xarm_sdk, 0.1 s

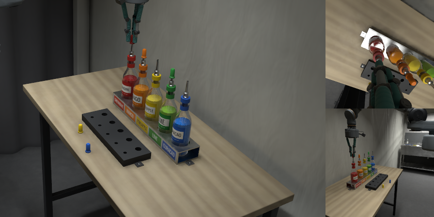R 657 121 279, 1 0 -100, 94 -34 1, 12. Camera -137 -1221 883, 51 71 -49, 84 -54 9
arm.set_servo_cartesian([657.0, 121.0, 278.9, 179.6, -0.2, 70.3])
arm.set_gripper_position(80)

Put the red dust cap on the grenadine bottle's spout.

arm.set_servo_cartesian([657.7, 121.6, 267.9, 179.5, -0.2, 70.3])
arm.set_gripper_position(46)
